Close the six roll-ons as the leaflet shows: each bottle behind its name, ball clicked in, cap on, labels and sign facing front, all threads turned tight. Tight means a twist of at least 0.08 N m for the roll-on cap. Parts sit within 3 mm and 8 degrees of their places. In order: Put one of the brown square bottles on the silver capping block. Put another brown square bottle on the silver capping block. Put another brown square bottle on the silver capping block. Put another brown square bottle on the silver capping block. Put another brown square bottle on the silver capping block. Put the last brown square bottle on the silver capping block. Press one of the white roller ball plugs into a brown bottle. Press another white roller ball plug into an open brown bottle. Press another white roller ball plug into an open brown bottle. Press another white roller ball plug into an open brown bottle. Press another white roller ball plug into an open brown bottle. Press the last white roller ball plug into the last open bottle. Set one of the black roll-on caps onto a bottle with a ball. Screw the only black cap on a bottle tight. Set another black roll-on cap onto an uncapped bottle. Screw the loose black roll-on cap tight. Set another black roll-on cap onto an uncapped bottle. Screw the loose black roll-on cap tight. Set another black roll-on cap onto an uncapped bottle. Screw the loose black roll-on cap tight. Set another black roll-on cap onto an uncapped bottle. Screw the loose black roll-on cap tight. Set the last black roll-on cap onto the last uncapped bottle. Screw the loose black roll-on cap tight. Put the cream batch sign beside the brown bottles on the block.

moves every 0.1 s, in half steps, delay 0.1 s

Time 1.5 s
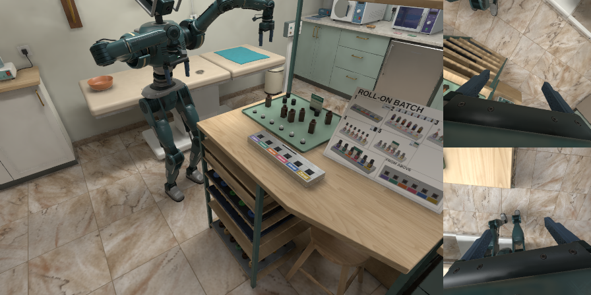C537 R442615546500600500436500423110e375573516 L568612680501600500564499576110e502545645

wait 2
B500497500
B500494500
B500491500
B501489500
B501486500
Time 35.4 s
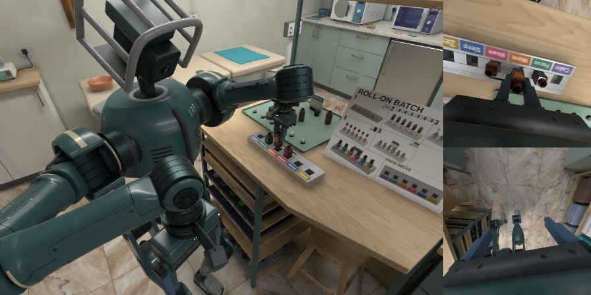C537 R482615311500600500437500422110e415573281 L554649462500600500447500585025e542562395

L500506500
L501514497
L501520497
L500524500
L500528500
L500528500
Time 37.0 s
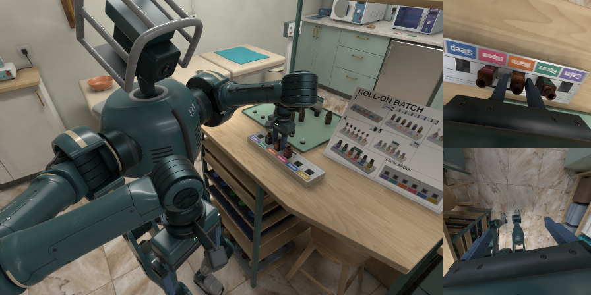C537 R482615311500600500437500422110e415572281 L554659462500600500448500585040e546567397

L500498500
L500486500
L500470500
L501450502498502501500
L503436509
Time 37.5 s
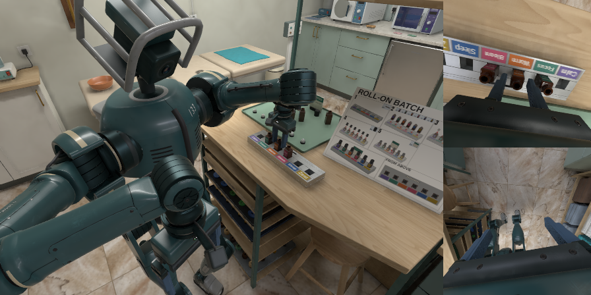C537 R482615311500600500437500423110e415572281 L554654462500600500448500585042e545565397

L515440533500506500500
L527456561500510500500
L540476588500512500500e551486582
L547490609500512500500e562496602
L550498616500512500500e560508609
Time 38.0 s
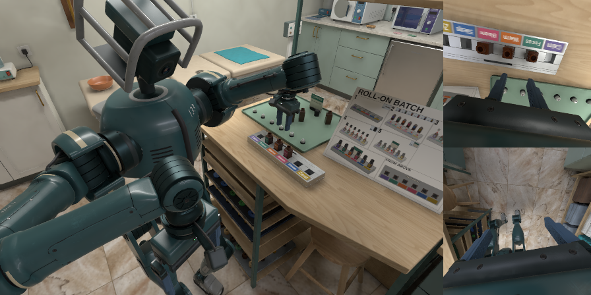C537 R482615311500600500437500422110e415573281 L561642477500600500454500589042e548558406

L550500618500512500500e552514609
L552500616502512499500e541518609
L552500617502512499500e532522607
L552502616502512499500e524526610
L550504610501512497500
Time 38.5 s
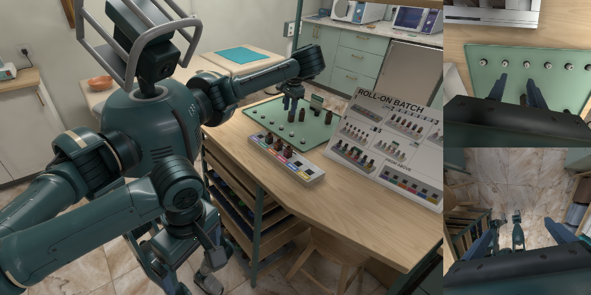C537 R482615311500600500437500423110e415573281 L574642508499600500465500593042e561562436

L541510592501512497500
L533516573502512499500
L523520543500508500500
L513520521499506498500
L504512507
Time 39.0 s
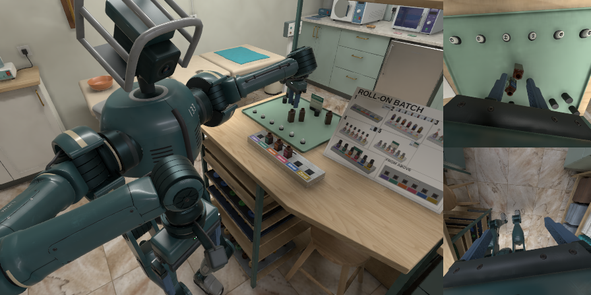C537 R482615311500600500437500422110e415572281 L582646527499600499473500596042e563569458

L501504502
hold
hold
hold
L500514500502494499500
L500528500502488499500
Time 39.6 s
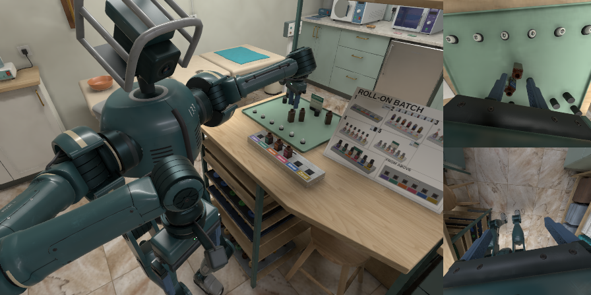C537 R482615311500600500437500423110e415572281 L583647528500600499474500597042e563570459

L500542500
L500548500500496500500
L500542500500498500500
L500528500
L500516500
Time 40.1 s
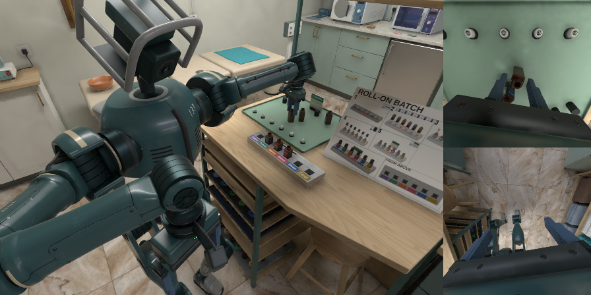C537 R482615311500600500437500422110e415572281 L583656528500600500469500595042e564575461

L500508500
hold
hold
hold
L500488500
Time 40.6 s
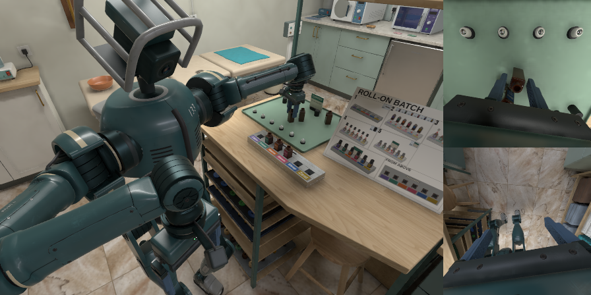C537 R482615311500600500437500422110e415572281 L583659528500600500468500595042e564576461

L500472500500502500500
L499454498500508500500
L499446498500516500500
L499456498500526500500
L499472496500530500500
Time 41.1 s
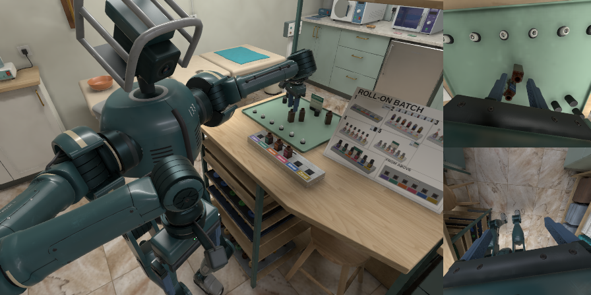C537 R482615311500600500437500423110e415572281 L583649528500600500476500597042e563572459

L499486498500520500500
hold
hold
hold
L501514502499488503500
L502528506499478503500
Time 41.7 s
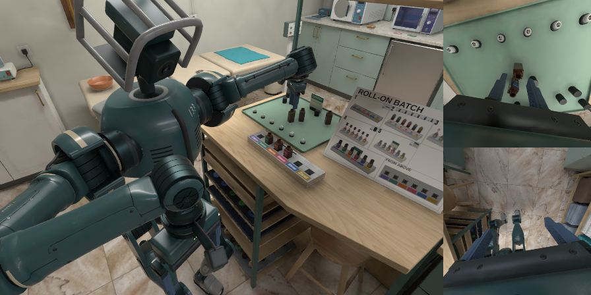C537 R482615311500600500437500422110e415572281 L583647527500600500488500599042e563569458

L502542506500480500500
L501548502
L499542498
L500528500
L502516499
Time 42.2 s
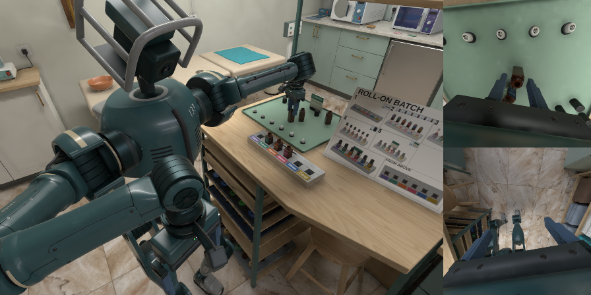C537 R482615311500600500437500422110e415572281 L583657528500600500476500597042e564575461

L500508500
L500504500
hold
hold
L500500500500500500460
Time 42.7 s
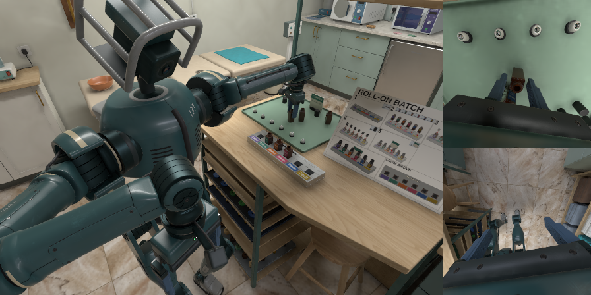C537 R482615311500600500437500423110e415572281 L583659528500600500476500597042e564576461

L500500500500500500460
L500500500500500500463
hold
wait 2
L500498500
L500486500500502500500
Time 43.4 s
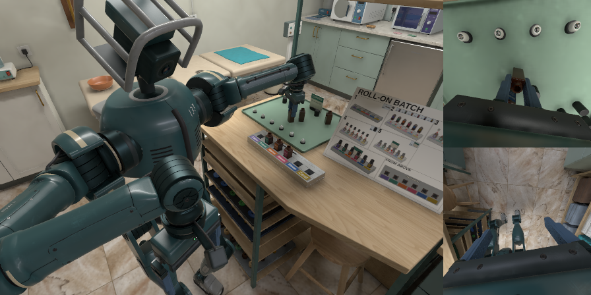C537 R482615311500600500437500423110e415572281 L583659528500600500476500597025e564576461

L501470496500512500500
L500454481500544500500
L498446463499578498500e491446467
L495448436499600498500e486432446
L493458411500608500500e480430429
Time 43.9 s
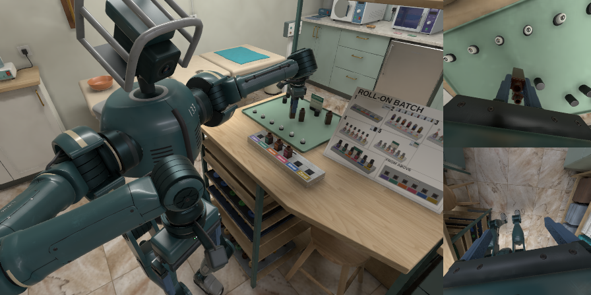C537 R482615311500600500437500422110e415572281 L583650524500600500507500600025e563569457

L495472396501612502500
L495484390499614503500
L493492386498616501500
L491496387498616501500e456440439
L491498387498614501500
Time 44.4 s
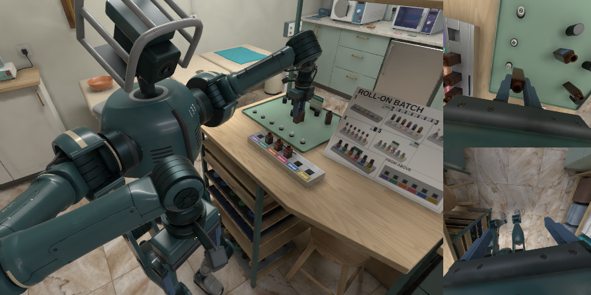C537 R482615311500600500437500423110e415573281 L582644500500600500584500555025e556552437

L493498386498616501500
L494500388498614501500
L493500391498614501500
L492500389497616499500e447458475
L494498388497614499500e449462481
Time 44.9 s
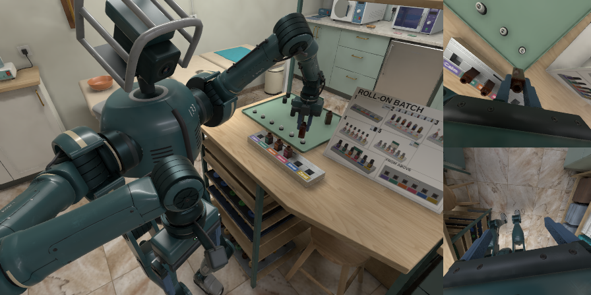C537 R482615311500600500437500422110e415572281 L579643467499600500583501445025e543539424

L494498388497612499500e454470484
L493500391500614500500e461476486
L493502397498614501500e472482492
L495506409498612501500e484486501
L497512427497612499500e494496500
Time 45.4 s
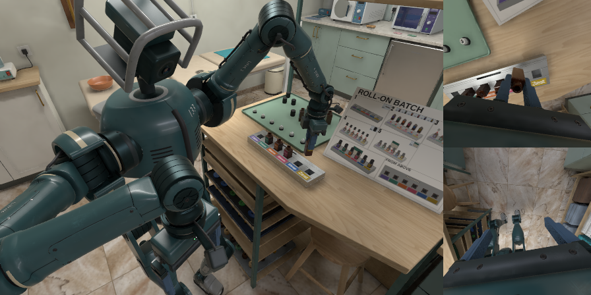C537 R482615311500600500437500423110e415573281 L578644438500600501493501400025e532532419

L497518448497610499500e498510475
L498518469498592501500e501518466
L501516483498566501500e504516473
L500512494498536501500e506512485
L500508500500514500500
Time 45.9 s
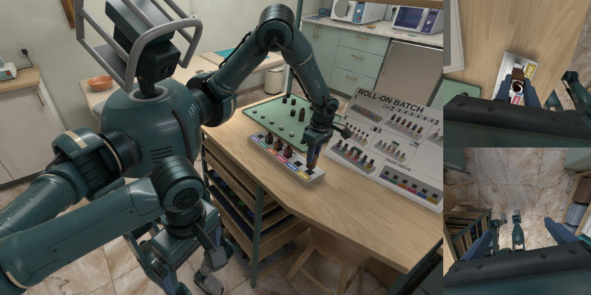C537 R482615311500600500437500422110e415573281 L577648425500600500418500442025e531534414

hold
hold
hold
L499506498
L497514499e506508494
L498522501e511514488
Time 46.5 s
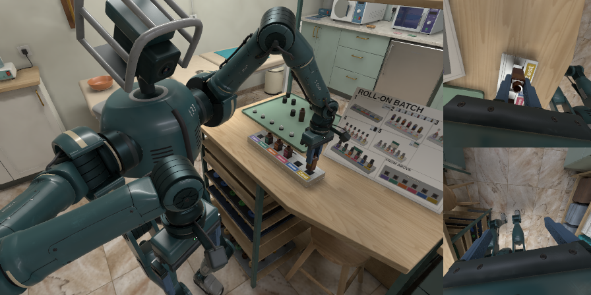C537 R482615311500600500437500422110e415573281 L577649425500600500415500447025e532535413

L501526502e513518487
L500528500e515520487
L500528500e515522487
L500524500e511518488
L500518500e508514491
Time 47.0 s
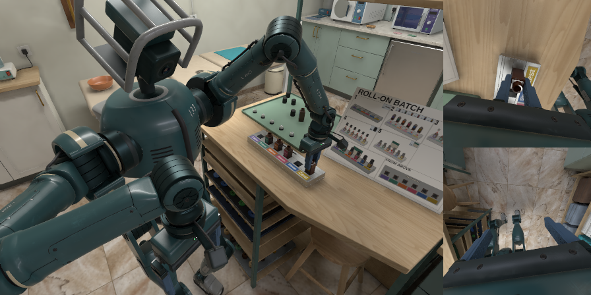C537 R482615311500600500437500423110e415573281 L577656425500600500415500447025e536540409

Le504506494
hold
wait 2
L500500500
hold
hold
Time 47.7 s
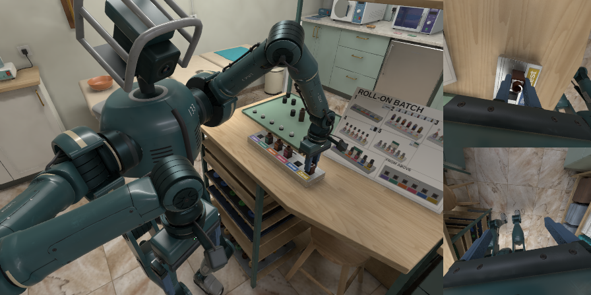C537 R482615311500600500437500422110e415573281 L577658425500600500415500447025e537542408

hold
L500500500500500500517
hold
hold
hold
hold
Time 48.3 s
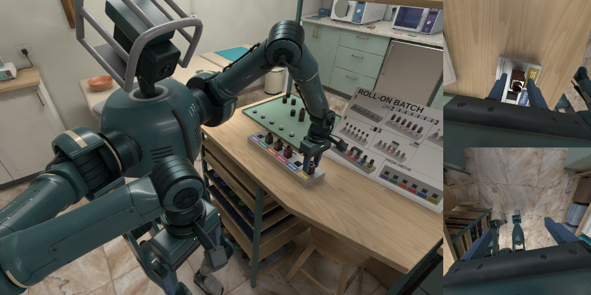C537 R482615311500600500437500423110e415572281 L577658425500600500415500447042e537542408

L500492500e493498492
L500478500e481496481
L499456503500496500500e468488479
L500438506500490500500e459478484
L501440529500472500500e470480498
L505454559500450500500
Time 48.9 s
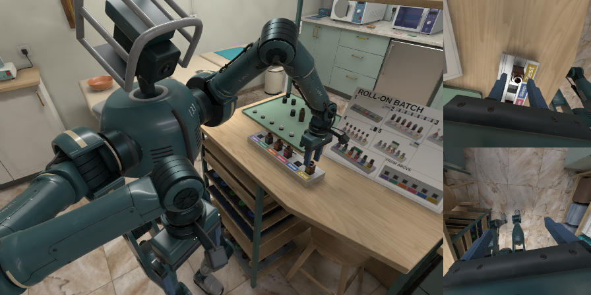C537 R482615311500600500437500422110e415572281 L577649425500600500417500444042e530539404

L509472590500438500500
L516486611501434502500
L522496621501432502500
L529500625500432500500
L534502619500434500500
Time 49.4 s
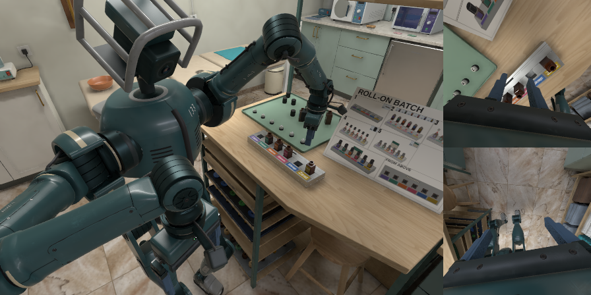C537 R482615311500600500437500423110e415573281 L580642450500600500458499409042e537539412

L542500619503434501500
L549500614503434501500
L555502614502432499500
L562502610501432496500
L572502607499432490500
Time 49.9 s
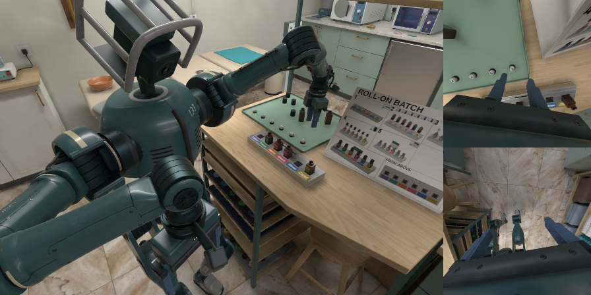C537 R482615311500600500437500422110e415573281 L592642481499600499518499402042e553550429

L581500602495432485500
L586500598491434480500
L589502590491434480500
L592504585490432482500
L580512568488434489500
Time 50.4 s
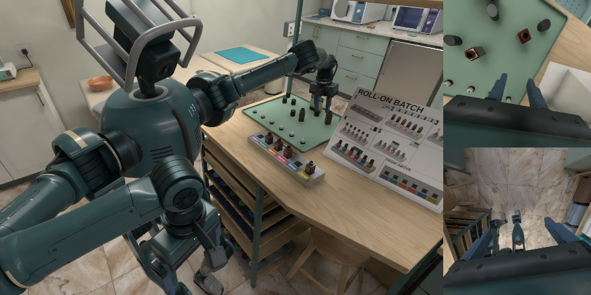C537 R482615311500600500437500422110e415573281 L612642508513599497572488431042e562565453

L567520554488434496500
L545524533491446499500
L524522515494460500500
L511514502496478499500
hold
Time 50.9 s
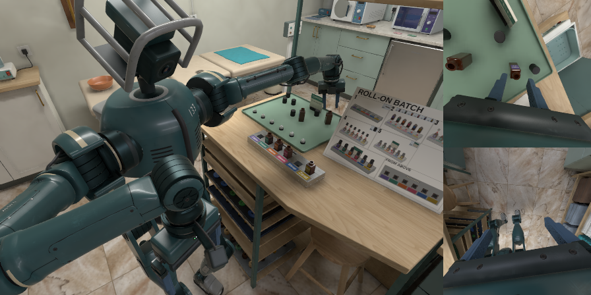C537 R482615311500600500437500422110e415573281 L626647520518598496596482477042e562582472

L502500499499498498500
hold
hold
hold
L501512496500492500500
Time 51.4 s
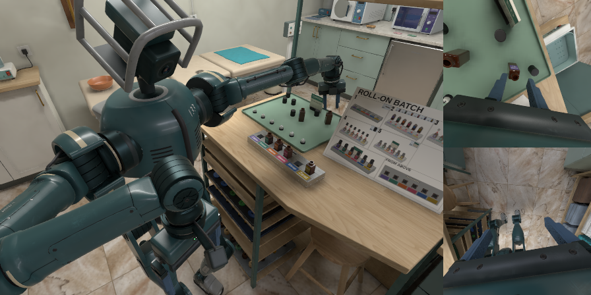C537 R482615311500600500437500423110e415573281 L627647520519598496596481481042e562583472

L502526493498486501500
L503540495500488500500
L502546499502494499500
L500538500502498499500
L500524500
